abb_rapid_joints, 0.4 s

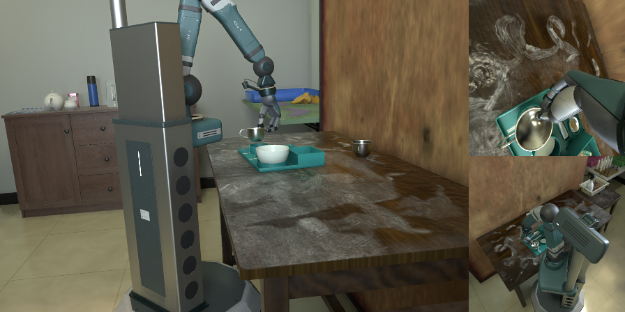R joints 38 3 143 27 -24, 281 -171 71, -49 7 -87, 84 -24 -50, 0, tips 12 25 126, 20 37 109, 5 39 107. Torso joints 510. Base. Camera -892 -1047 315, 73 64 -22, 65 -76 -5
MoveAbsJ [37.7,2.7,142.9,26.5,-23.9], vmax, fine, tool0;
g_MoveTo 0.0;
Set_thumb [12.5,25.4,125.9];
Set_index [20.0,36.6,109.0];
Set_middle [5.2,38.7,107.4];
Set_torso [510.0];
Set_base [0.0,0.0,0.0];

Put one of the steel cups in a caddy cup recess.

MoveAbsJ [39.6,4.6,143.1,24.0,-28.8], vmax, fine, tool0;
g_MoveTo 0.2;
Set_thumb [12.7,28.8,125.5];
Set_index [20.0,34.4,107.2];
Set_middle [5.2,38.6,107.4];
Set_base [-0.3,0.0,0.0];
